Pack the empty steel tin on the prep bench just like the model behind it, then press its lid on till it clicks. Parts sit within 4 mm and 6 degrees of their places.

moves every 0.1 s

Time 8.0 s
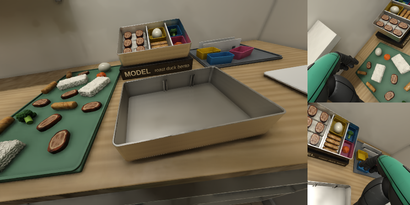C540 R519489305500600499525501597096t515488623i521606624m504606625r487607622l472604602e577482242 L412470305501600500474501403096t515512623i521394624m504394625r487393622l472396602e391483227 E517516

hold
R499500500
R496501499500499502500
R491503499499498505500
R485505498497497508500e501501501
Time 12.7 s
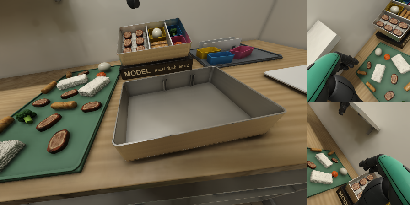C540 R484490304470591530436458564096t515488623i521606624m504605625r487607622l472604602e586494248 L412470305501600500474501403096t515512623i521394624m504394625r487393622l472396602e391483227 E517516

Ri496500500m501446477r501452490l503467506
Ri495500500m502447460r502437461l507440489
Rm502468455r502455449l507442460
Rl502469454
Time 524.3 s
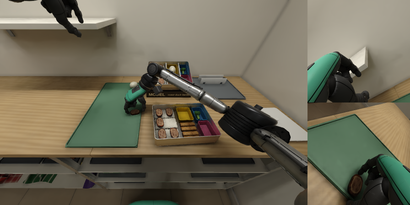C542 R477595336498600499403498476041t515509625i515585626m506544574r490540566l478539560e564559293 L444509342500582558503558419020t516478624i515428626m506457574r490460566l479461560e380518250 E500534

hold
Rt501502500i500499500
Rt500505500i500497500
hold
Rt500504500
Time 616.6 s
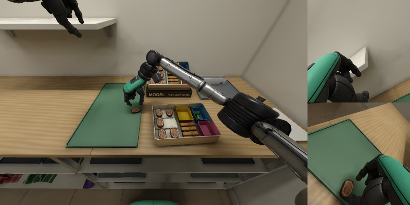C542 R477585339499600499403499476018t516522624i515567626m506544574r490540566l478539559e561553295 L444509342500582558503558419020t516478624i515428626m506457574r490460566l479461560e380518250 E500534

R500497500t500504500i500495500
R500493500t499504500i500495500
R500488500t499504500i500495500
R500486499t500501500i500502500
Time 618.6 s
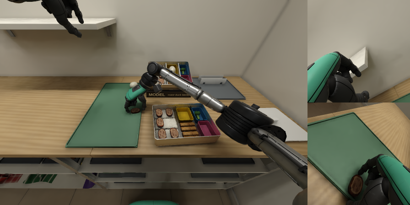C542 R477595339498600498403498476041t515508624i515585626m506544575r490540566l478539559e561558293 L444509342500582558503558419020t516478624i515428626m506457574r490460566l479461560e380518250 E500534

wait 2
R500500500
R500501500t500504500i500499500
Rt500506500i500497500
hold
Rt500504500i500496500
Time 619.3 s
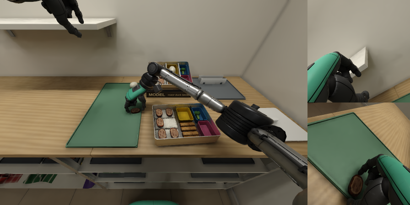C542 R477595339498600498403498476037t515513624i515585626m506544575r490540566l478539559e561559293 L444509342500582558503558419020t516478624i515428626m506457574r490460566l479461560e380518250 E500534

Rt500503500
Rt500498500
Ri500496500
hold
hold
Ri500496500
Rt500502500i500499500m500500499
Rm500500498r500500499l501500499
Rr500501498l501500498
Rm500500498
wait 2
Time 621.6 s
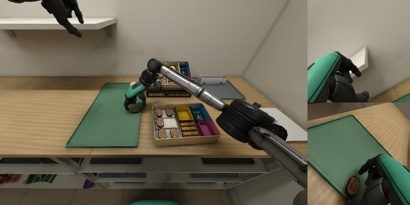C542 R477591339498600498403498476041t515509624i515585626m506544574r490541566l479539559e562557293 L444510342500582558503558419020t516478624i515428626m506457574r490460566l479461560e380518249 E500534

R499469499
R500470499500500499500
R500478500
R500489500
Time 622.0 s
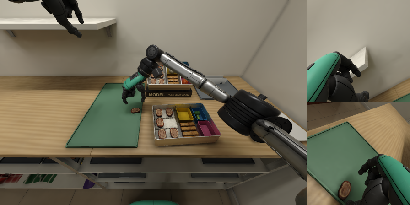C542 R477580339499600499403499477041t515509624i515585626m506544574r490541566l479539559e561551295 L444509342500582558503558419020t516478624i515428626m506457574r490460566l479461560e380518250 E500534

hold
hold
hold
R500506500
R500513501500501501500
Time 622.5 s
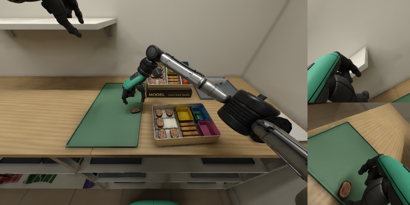C542 R477582339499600498403499477041t515509624i515585626m506544574r490541566l479539559e561551295 L444509342500582558503558419020t516478624i515428626m506457574r490460566l479461560e380518250 E500534

R501519501
R501522500
R500524500
R500523500
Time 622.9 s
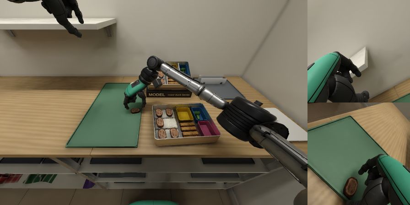C542 R477591339498600498403498478041t515509624i515585626m506544574r490541566l479539559e562556294 L444509342500582558503558419020t516478624i515428626m506457574r490460566l479461560e380518250 E500534

R500518500
R500512499
R500506500
hold
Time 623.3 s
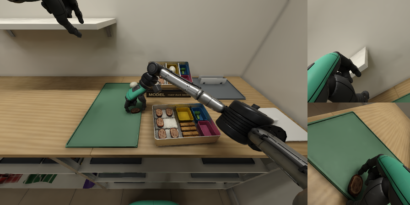C542 R477595339498600498403498478041t515509624i515586626m506544574r490541566l479539559e562558293 L444509342500582558503558419020t516478624i515428626m506457574r490460566l479461560e380518250 E500534

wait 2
Rt500503500i500498500
Rt500505500i500496500
hold
Rt500504500i500495500
Rt500503500
Rt500503500i500495500
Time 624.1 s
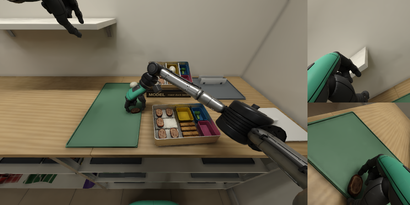C542 R477595339498600498403498478034t515514624i515582625m506544574r490541566l479539559e562558293 L444509342500582558503558419020t516478624i515428626m506457574r490460566l479461560e380518250 E500534

Rt500498500i500495500
Ri500495500
Ri500495500
Ri501495500
Rt500501500i501499500
Rt500503500i501498500m500500499r500500499l500500499
Rm500500498
Ri500497500r500500498l500500498
Rm500500498
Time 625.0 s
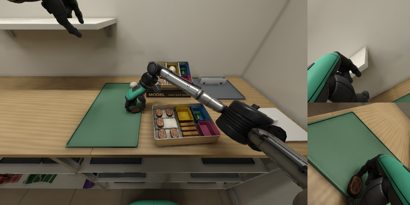C542 R477595339498600498403498478033t515514624i515580626m506544572r490541564l478539558e562558293 L444509342500582558503558419020t516478624i515428626m506457574r490460566l479461560e380518250 E500534

hold
hold
R501495500
R501488500
R500478500t500501500e502488503
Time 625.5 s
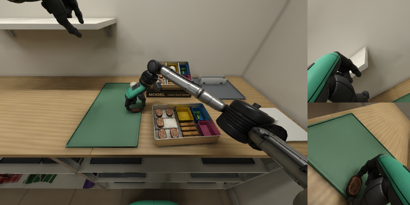C542 R477592339498600498403498478032t515515624i515578626m506544572r490541564l478539558e562558293 L444510342500582558503558419020t516478624i515428626m506457574r490460566l479461560e380518250 E500534

R500473499501500499500t500502500i501496500
R500476499
R499487499t500503500i500497500
Ri500496500m500500503r500500502l501500502
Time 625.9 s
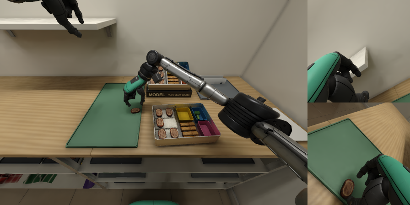C542 R477585339499600499403499478027t515517624i515574626m506544572r490541564l478539558e562553295 L444509342500582558503558419020t516478624i515428626m506457574r490460566l479461560e380518250 E500534

R500500500t500505500i500494500
R500500500i500494500
Rt500505500i500494500
Rt500504500i500494500
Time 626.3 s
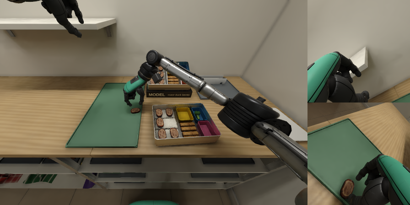C542 R477585339499600499403499478019t515522624i515568626m506544574r490541566l479539559e562553294 L444509342500582558503558419020t516478624i515428626m506457574r490460566l479461560e380518250 E500534

Rt500504500i500494500
Rt500505500i500494500
R500498500t499505500i500493500
R500495500t500505500i501493500
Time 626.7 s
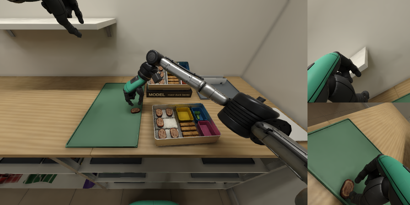C542 R477584339499600499403499478010t515527625i516560626m506544574r490541566l479539559e562553294 L444510342500582558503558419020t516478624i515428626m506457574r490460566l479461560e380518250 E500534

R500491500t500505500i501493500
R500487499t500505500i501493500
R500487499t500499500i499508500
R498493500500498500500t500492500i499516499
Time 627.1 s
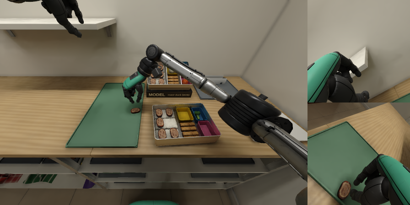C542 R477580338499600499403499477006t515530625i516558626m506544574r490541566l479539559e561551295 L444509342500582558503558419020t516478624i515428626m506457574r490460566l479461560e380518250 E500534

R496499501t500486500i499522500
Rt500483500i499521500
Rt500484500i500516500
Ri500510499
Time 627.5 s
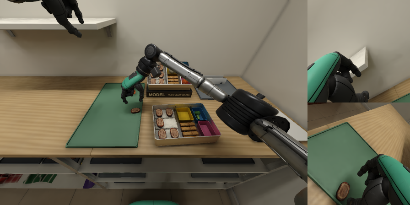C542 R476580339499600499403499476037t515512625i515583626m506544574r490541566l479539559e560551295 L444510342500582558503558419020t516478624i515428626m506457574r490460566l479461560e380518250 E500534

hold
hold
hold
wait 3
R503505499500500501500
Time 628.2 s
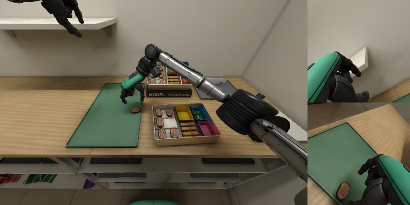C542 R476580339499600499403499476042t515508625i515586625m506544574r490541566l479539559e560551295 L444509342500582558503558419020t516478624i515428626m506457574r490460566l479461560e380518250 E500534

R504512499
R504519500499501501500
R501523500
R500525500
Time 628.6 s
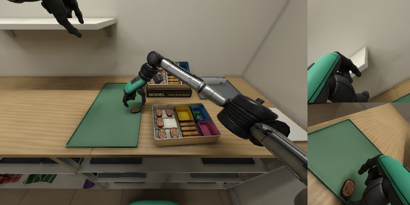C542 R477587339498600498403498477042t515508625i515586625m506544574r490541566l479539559e561555294 L444509342500582558503558419020t516478624i515428626m506457574r490460566l479461560e380518250 E500534

R500523500
R500518500
R500512500
R500506499
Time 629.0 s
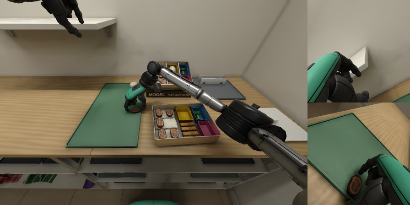C542 R477595339498600498403498477042t515508625i515586625m506544574r490541566l479539559e561558293 L444509342500582558503558419020t516478624i515428626m506457574r490460566l479461560e380518250 E500534

hold
R500500500
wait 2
R500500500
Rt500503500i500496500
Rt500505500i500494500
hold
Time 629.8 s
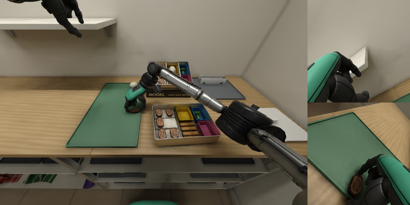C542 R477595339498600498403498477038t515511625i515584625m506544574r490541566l479539559e561559293 L444509342500582558503558419020t516478624i515428626m506457574r490460566l479461560e380518250 E500534

Rt500504500i500495500
Ri500495500
Rt500498500i500495500
Ri500495500
R500501500i500499500
Rt500503500i500498500m500500499l500500499
R501501500m500500498r500500499
Rr500500498l500500498
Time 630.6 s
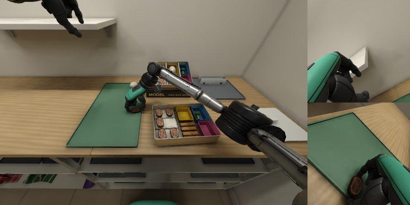C542 R477595339498600498403497477034t515513625i515579625m506544573r490541565l479539559e561559293 L444509342500582558503558419020t516478624i515428626m506457574r490460566l479461560e380518250 E500534

Rm500500498
hold
R500500500
R500495500
R500488500
R500479500501500499500t500502500i500497500
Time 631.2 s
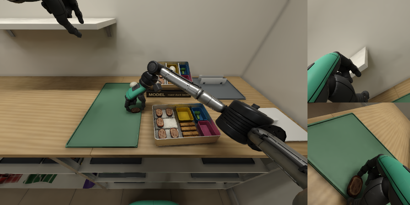C542 R477593339498600498403498477032t515514625i515578625m506544572r490540564l479539557e561558293 L444510342500582558503558419020t516478624i515428626m506457574r490460566l479461560e380518249 E500534

R500474499e500484505
R500476499t500502500i500498500
R500487500500500499500t500503500i500497500m500500503r500500502l500500502
R500497500t500505500i500495500
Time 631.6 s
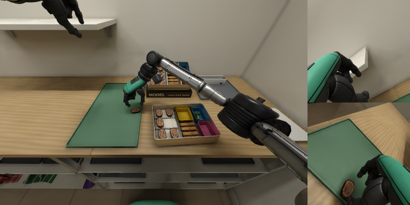C542 R477585339499600499403499477029t515516625i515576625m506544572r490540564l479539558e561553295 L444510342500581558503558419020t516478624i515428626m506457574r490460566l479461560e380518250 E500534

Rt500505500i500495500
R500500500t500505500i500495500r500500501
Rt500505500i500495500
Rt500505500i500495500
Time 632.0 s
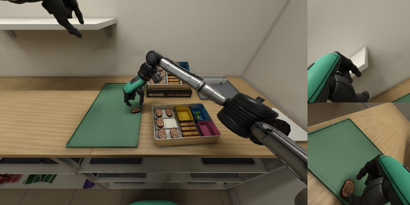C542 R477585339500600499403499477020t515522625i515570625m506544574r490540566l478539559e561553294 L444510342500582558503558419020t516478624i515428626m506457574r490460566l479461560e380518250 E500534

Rt500505500i500495500
R500498500t500506500i500495500
R500495500t499506500i500495500
R500492500t499506500i500495500
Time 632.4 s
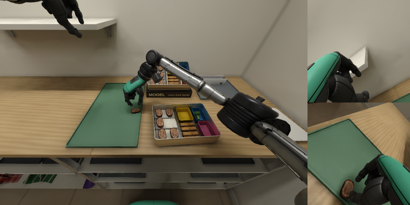C542 R477584339500600499403499477010t515528625i515564626m506544575r490540566l478539559e561553295 L444510342500582558503558419020t516478624i515428626m506457574r490460566l479461560e380518250 E500534

R500488500t499505500i500495500
R500487500t500497500i500504500
R498491500t500490500i499511500
R497497500t500484500i499517500
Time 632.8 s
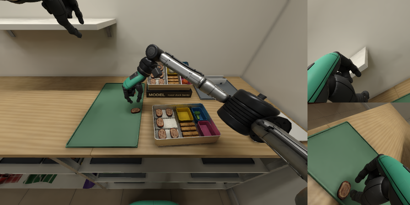C542 R477580339500600499403499477011t515528625i515565626m506544575r490540566l478539559e560551295 L444510342500582558503558419020t516478624i515428626m506457574r490460566l479461560e380518250 E500534

Rt500482500i499518500
Rt500485500i500515500
R500500500
hold
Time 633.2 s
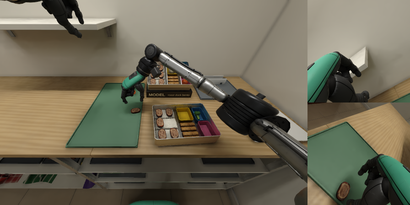C542 R476580339500600499403499477040t515510625i515584626m506544575r490540566l478539559e560551295 L444510342500582558503558419020t516478624i515428626m506457574r490460566l479461560e380518250 E500534

hold
hold
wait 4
R502506500499501501500
R504513500499502502500
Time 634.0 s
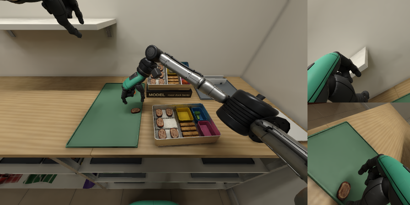C542 R477582339499600498403498478042t515508625i515585626m506544575r490540566l478539559e560551295 L444510342500582558503558419020t516478624i515428626m506457574r490460566l479461560e380518250 E500534

R504519500
R502522500
R501524499
R500523499
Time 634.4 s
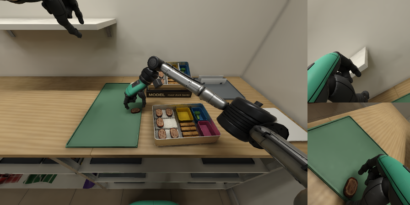C542 R477591339498600498402497478042t515508625i515585626m506544575r490540566l478539559e562556294 L444510342500582558503558419020t516478624i515428626m506457574r490460566l479461560e380518250 E500534

R500519500
R500513500
R500506500
hold
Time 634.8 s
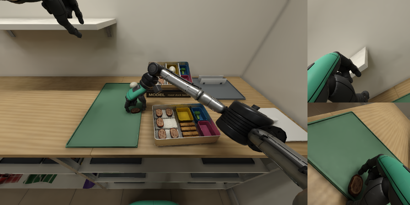C542 R477595339498600498402497478042t515508625i515585626m506544575r490540566l478539559e562559293 L444510342500582558503558419020t516478624i515428626m506457574r490460566l479461560e380518250 E500534

R500500500
hold
Ri500499500
Rt500502500i500496500
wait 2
Rt500502500i500496500
Ri500496500
Ri500496500
Rt500502500i500496500
Rt500502500i500495500
Rt500502500
Rt500503500i500495500
Ri501494500
Rt501504500i501499500
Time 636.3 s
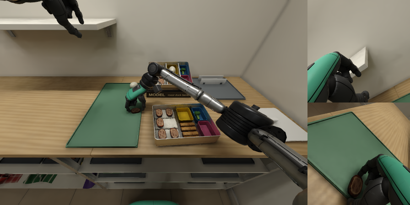C542 R477595339498600498402497479033t515514625i515580626m506544575r490540566l478539559e562559293 L444510342500582558503558419020t516478624i515428626m506457574r490460566l479461560e380518250 E500534

Rt501501499i501497499m500500499r500500499
Rm500500498l501500499
Ri500496500m500500497r500500498
Rt500501500l500500498
hold
Rr500500499
R500500500
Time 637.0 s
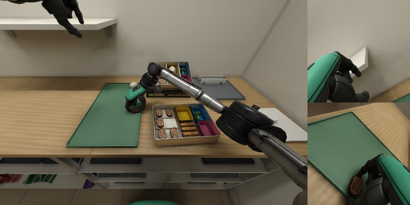C542 R477595339498600498402497478033t515514624i515579626m506544572r490540564l478539557e562559293 L444510342500582558503558419020t516478624i515428626m506457574r490460566l479461560e380518250 E500534

R500495500
R500488500
R500479500t500501500
R500473499500500499500t500502500i501497500e500484504
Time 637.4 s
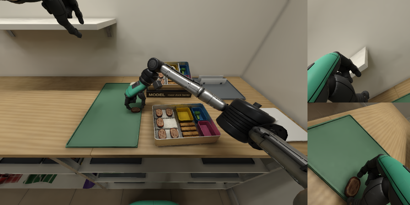C542 R477590339498600498402497478031t515515624i515576626m506544572r490540564l478539557e562557293 L444510342500582558503558419020t516478624i515428626m506457574r490460566l479461560e380518250 E500534

R500476499t500503500i501497500
R500487500
R500498500500500500500t500503500i500496500m500500503r500500503l501500502
Rt499504500i499494500
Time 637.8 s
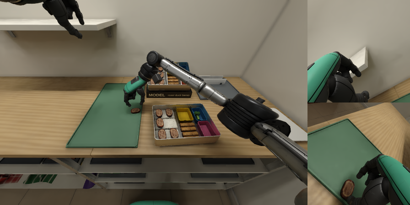C542 R477585339499600498402498478026t515518624i516573626m506544573r490540565l479539558e562554294 L444510342500582558503558419020t516478624i515428626m506457574r490460566l479461560e380518250 E500534

R500500500t499504500r500500502
Rt500504500i500494500l500500501
Rt500504500i500493500
Rt500504500i500493500
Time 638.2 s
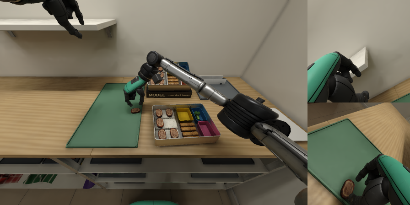C542 R477585339499600498402498478017t515523624i515565626m506544574r490540566l479539560e562554294 L444510342500582558503558419020t516478624i515428626m506457574r490460566l479461560e380518250 E500534

Rt500504500i500493500
R500498500t500505500i501493500
R500495500t500505500i501493500
R500491500t500505500i501493500
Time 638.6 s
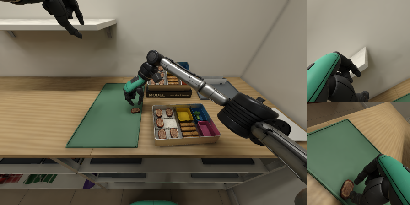C542 R477584339499600498402498478008t515528624i516557626m506544575r490540566l479539560e561553294 L444510342500582558503558419020t516478624i515428626m506457574r490460566l479461560e380518250 E500534

R500487499500500499500t500505500i501493499
R499487500t500501500i499507499
R497492501500499500500t500493500i498520500
R497498501500498500500t500487500i499523500
